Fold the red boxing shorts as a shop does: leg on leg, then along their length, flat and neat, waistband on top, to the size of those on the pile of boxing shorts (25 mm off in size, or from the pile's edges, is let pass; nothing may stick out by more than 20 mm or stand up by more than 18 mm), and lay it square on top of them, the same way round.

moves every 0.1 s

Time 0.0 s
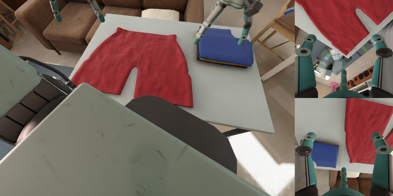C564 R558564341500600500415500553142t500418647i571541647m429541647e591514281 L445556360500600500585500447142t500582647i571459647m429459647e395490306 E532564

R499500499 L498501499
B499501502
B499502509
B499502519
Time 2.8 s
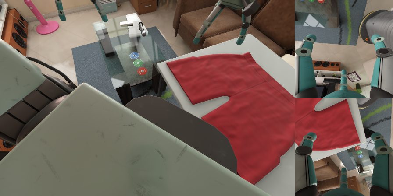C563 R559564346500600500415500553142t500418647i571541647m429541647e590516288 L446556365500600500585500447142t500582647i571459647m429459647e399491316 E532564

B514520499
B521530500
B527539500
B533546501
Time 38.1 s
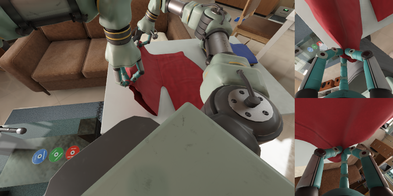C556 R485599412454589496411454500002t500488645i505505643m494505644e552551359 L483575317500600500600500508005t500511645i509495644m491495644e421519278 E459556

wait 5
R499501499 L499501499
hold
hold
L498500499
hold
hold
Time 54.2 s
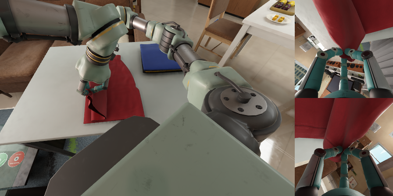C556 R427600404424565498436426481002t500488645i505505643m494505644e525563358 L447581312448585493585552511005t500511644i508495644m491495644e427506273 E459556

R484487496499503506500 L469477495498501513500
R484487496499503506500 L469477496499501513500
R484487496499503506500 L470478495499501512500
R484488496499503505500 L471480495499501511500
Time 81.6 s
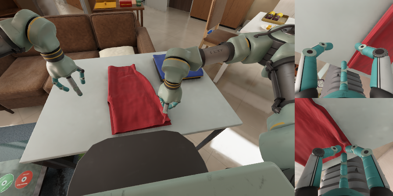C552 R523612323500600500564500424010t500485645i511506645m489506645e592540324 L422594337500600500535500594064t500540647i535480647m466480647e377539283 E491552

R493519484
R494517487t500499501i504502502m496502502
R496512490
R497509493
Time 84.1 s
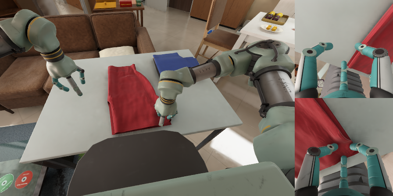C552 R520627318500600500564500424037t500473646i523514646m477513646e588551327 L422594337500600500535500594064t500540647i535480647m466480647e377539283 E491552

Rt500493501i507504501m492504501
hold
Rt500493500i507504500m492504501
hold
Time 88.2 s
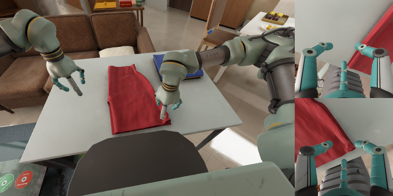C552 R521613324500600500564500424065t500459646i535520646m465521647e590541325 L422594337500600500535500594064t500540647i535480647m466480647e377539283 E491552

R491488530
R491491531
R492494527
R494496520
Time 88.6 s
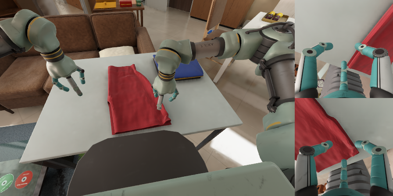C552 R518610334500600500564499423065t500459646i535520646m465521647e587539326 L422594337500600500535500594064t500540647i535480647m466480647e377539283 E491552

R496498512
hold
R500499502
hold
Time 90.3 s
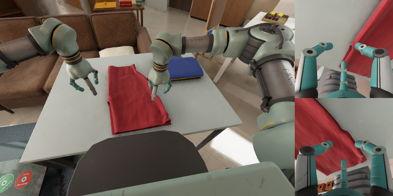C552 R512611347497600499564502423065t500459646i535520646m465521647e581540328 L435601343503600500535499594064t500540647i535480647m466480647e385544291 E491552

R492503516500500502500 L522516509
R492503515500500502500 L521517509501500498500
R493504515500500502500 L520517508501500498500
R493505515500500502500 L520518508501500498500
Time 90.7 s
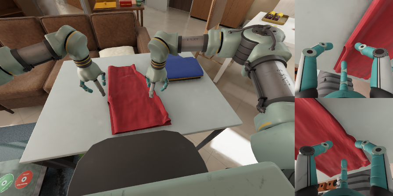C552 R509613352494600499564503423065t500459646i535520646m465521647e578542329 L442607347506600501534497594064t500540647i535480647m466480647e389549295 E491552

R493506516 L520519507
R493507515 L519520507500500499500
R494508514 L518520506
R495508512 L515518505
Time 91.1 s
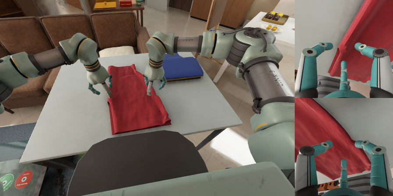C552 R507616357494600499564503423065t500459646i535520646m465521647e575544330 L448614349507600501534497594064t500540647i535480647m466480647e394553298 E491552

R496507510 L512515504
R497505506 L509511502
R498503504 L506507501
hold
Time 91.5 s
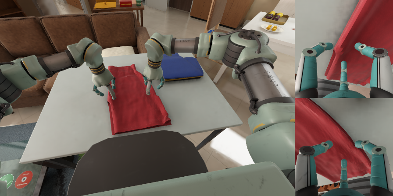C552 R506618360494600499564503423065t500459646i535520646m465521647e573546331 L451618350507600501534497594064t500540647i535480647m466480647e396556300 E491552

hold
R500499499
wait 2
R500503499 L501504499
R500508499 L501508500
R500512499 L501512500
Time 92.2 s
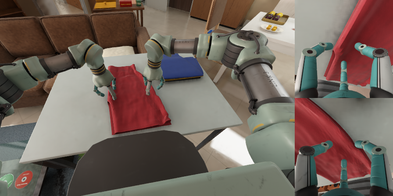C552 R506619360494600499564503424065t500459646i535520646m465521647e572547331 L451619350507600501534497594064t500540647i535480647m466480647e397557300 E491552

R500512499 L501512500
R500511499 L502511499
R500511499 L502510499
R500510499 L501509499
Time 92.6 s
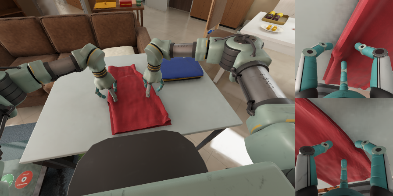C552 R506623360494600499564503424065t500459646i535520646m465521647e572549331 L452624351507600501534497594064t500540647i535480647m466480647e397560301 E491552

R500509499 L501509499
R501507499 L501508499
R501506498 L501506499
R501505499 L501504499
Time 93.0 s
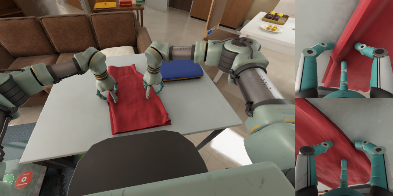C552 R506626360494600499564503424065t500459646i535520646m465521647e571551331 L452627351507600501534497594064t500540647i535480647m466480647e398562301 E491552

L500503499
R500501499t500501500
Rt500503500i498499500m502499500 L500502499t500499500i499500500m501501500
Ri496498500m505497499 L501502499t500496499i495503499m506504499
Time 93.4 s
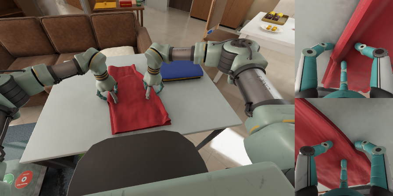C552 R505627360493600499564503423064t500460646i535520646m465520647e571552331 L452627351507600501534497594064t500540647i535480646m466480647e398562301 E491552

R499500499t500505499i494497499m506496499 Lt500495499i494503499m507504498
Ri494497499m507496499 L502502499
R499500499t500505499i495497499 Lt500496500i495502500m506503499
R499500499t500504500m505497499 L501501499t500496500i496502500
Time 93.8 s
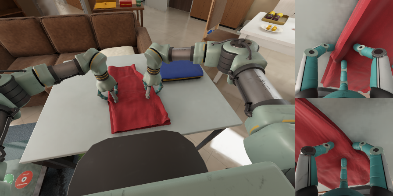C552 R505627360493600499564503423053t500464646i529516645m470517646e571552331 L452627351507600501534497594053t500536646i529483646m471483645e398562301 E491552

R499500499t500504500i497498500m505497499 L502501499m505502500
R499500499t500504500 Lt500496500i497502500m505503500
R499500499i497498500m505498500 L502501499i497502499
R499500499t500504500m504498500 Lt500496499m505503499
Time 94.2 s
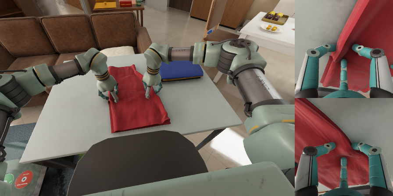C552 R505627360493600499564503423046t500467646i526515645m473515646e571552331 L453627351507600501534497594046t500533646i526485645m474484646e399562301 E491552

R499500498i497499500m504498500 L501501499t500496499i497502499
R498500498t500504499i497499499m504497499 L501501499m504503499
R498500498500500500500i497498499m505497499 L502500499
Rt500503499 L502500499t500497500i498501500
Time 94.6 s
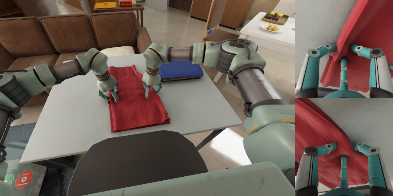C552 R504627360493600499564503423040t500470645i523514645m476514645e570552332 L453627351507600501534497594042t500530645i524486645m476486645e399562301 E491552

R499500499i498499500 Lm503502500
Rt500502500 Lm503502500
Rt500502500 Lt500497500i498501500m503502500
Rt500503500i498499500 L501501499
Rm503498500 Li498501500m503502500
Lt500497499i497501499m504503499
Rt500503500i498499500 Lt500497499
Rm503498499
Ri498499500m504498499 Li498501500
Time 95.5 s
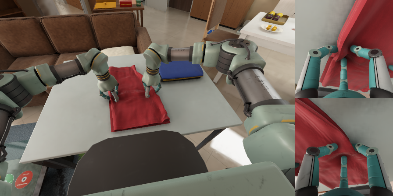C552 R504627360493600499564504423035t500473646i521512645m478513645e570552332 L454627351507600501534497594036t500527645i521487645m478487645e399562302 E491552

R500500499t500503499i498498499m504497499
hold
R499500499t500503499i498498499 Lt500497500
L501500499
R498500498i498499500
L502501499i498501500m503502500
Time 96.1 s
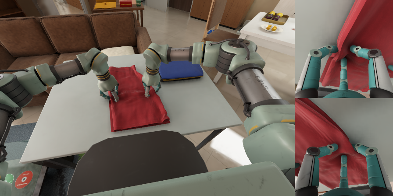C552 R504627360493600499564504423031t500474645i520511645m481511645e570552332 L454627351507600501534497594034t500526646i521488645m479487645e399562302 E491552

R498500498t500503500 L502501499t500497500m503502500
Rm502499500 Lt500497499i498502499
R498500498 L502501499i497502499m503503499
R498500498i498499500 L502501499t500497499m503503499
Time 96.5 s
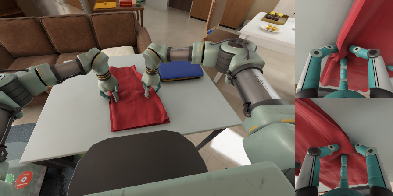C552 R503627360493600499564504423029t500476646i520511645m482511645e569552332 L454627351507600501534497594032t500525645i520488645m481488645e400562302 E491552

R498500498t500503499i497498499 L502501499
R498500498m502498499 L502501499
R498500498 L502501499
R498500498t500502500 L502501499
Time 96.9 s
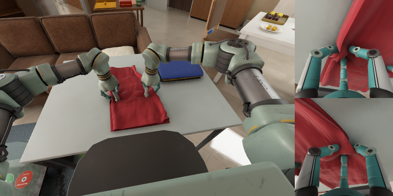C552 R503627360493600499564504423026t500477645i518510645m483511645e569552332 L455627351507600501534497594029t500524645i519489645m482488645e400562302 E491552

R498500498 L502501499
Rm501499500 Lm502502500
Ri498499500
Rt500502500m501499500
hold
Ri497499499m502499500 Lt500498500i498501500
Ri497498499m502498500
Rt500502499
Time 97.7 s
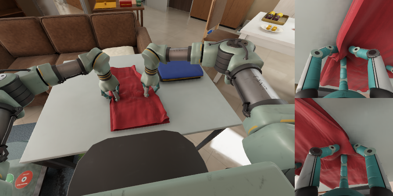C552 R502627360493600499564504423023t500479645i517510645m485509645e569552332 L455627352507600501534497594028t500523645i519489646m483489645e400562302 E491552

Lt500498500i497502499m502503500
hold
Rt500502500
Rt500503499i497498499m502499499 Lt500497499i496502498m503503498
Rt500508497i491495496m508496496 L501501499t500492497i490506496m509507496
R499499499t500513495i485492492m514492493 L501500499t500487495i484509492m515510492
Rt500512495i485492492m513492493 Lt500487495i485509492
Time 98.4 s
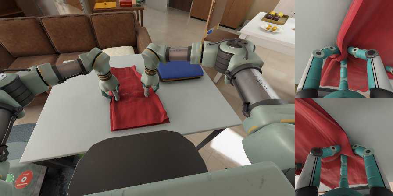C552 R502627360493600499564504423012t500484644i512507643m489506642e569552332 L455627352507600501534497594016t500518644i513492643m489493643e401562302 E491552

Rt500510496m511493494 L500499498t500489496i488507493m511507494
Ri489494494 Li490506495m509505495
hold
Rt500507497m511494494 Lt500491496i490506495m510505495
Rt500508497i488494494
Li490507495
Lt500490496
Rt500508496i488493493m512493493 Lm511505494
Rt500509496i487493493 Li489507494
Lm511506494
Lt500489495
Rm513493493
Lm512506493
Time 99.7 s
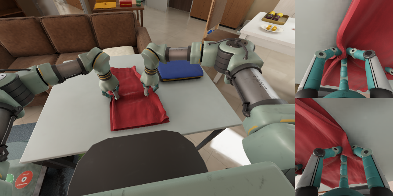C552 R502627360493600499564504423007t500488644i510506644m491505644e568552332 L455627352507600501534496594008t500515644i510494643m491495643e400562302 E491552

Rt500509496
Ri486492492 Li488508493
Rm513492492
Rt500510496
hold
R501499498500500501500t500510495 L500500498500500499500
R501498498t500510495i485492491m514492492 L500498498
R501495498499500502500 L500495498500500498500
R501491499499500503500 L499491498500500497500
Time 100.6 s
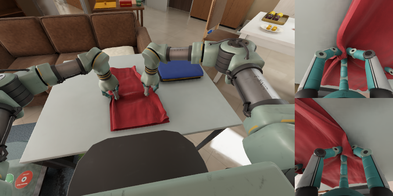C552 R502627359492600499564504423006t500488644i510506644m491505644e569552332 L455627351508600502534496594008t500514644i510494643m491496643e400562302 E491552

R501486499499500505500t500511495m514492491 L499486498501500496500
R501482499499500506500i485492491m514492491 L499482498501500494500t500490495
R502480499499500507500 L499480498501500493500
R502479499499500507500 L498479499501500493500m512506493
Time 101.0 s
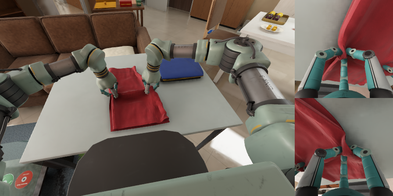C552 R502622359486599497564507423005t500489644i510505644m492505644e573551331 L455622351514599502533493594007t500513644i509495643m491496643e397561300 E491552

R502479499499500507500m514491491 L498480499501500493500
R502479500499500507500 L498479499501500493500
R502479500499500507500 L498480499501500493500
R502480499499500507500 L499479498502500493500
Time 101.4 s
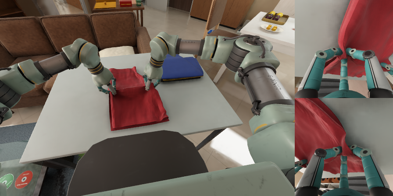C552 R502615359479598496563511423005t500489644i510504644m492505644e578549330 L455616351521598504533489594007t500513644i509495643m491496643e394560298 E491552

R502480499499500507500t500511494 L499480498502500493500
R502480499499500508500 L499480498502500492500
R502480499499500508500 L499480499501501492500
R502481499499500508500 L498481499501500492500
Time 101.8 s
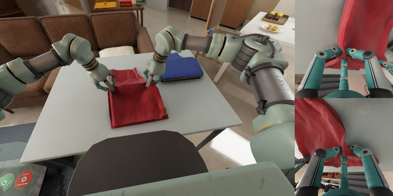C552 R503609359470595495562515423005t500489644i510504644m492505644e582549328 L455610351530595506532485594006t500513644i509495643m491496643e390559295 E491552

R502483499499500506500 L498483499501500494500
R501486499499500505500i484492490 L499486499501500495500
R501489499499500504500 L499489499
R501492499 L500492499500500497500
